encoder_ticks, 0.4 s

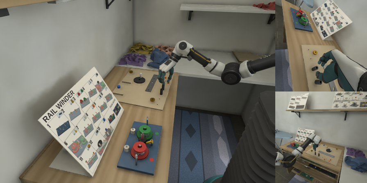R joints 45 16 74 41 -92 -45, 609 -275 106, 0 0 -100, 68 73 0, 25, tips 15 27 124, 24 66 125, 6 67 125, -10 40 67, -21 40 59. Torso joints 345. Base. Camera 477 686 642, 26 -80 -54, -95 -32 0
2555,2230,2886,2518,1007,1538,25,15,27,124,24,66,125,6,67,125,-10,40,67,-21,40,59,345,0,0,2048

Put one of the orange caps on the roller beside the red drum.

2530,2330,2834,2532,1125,1625,25,15,27,124,24,66,125,6,67,126,-10,40,67,-21,40,59,345,0,0,2048
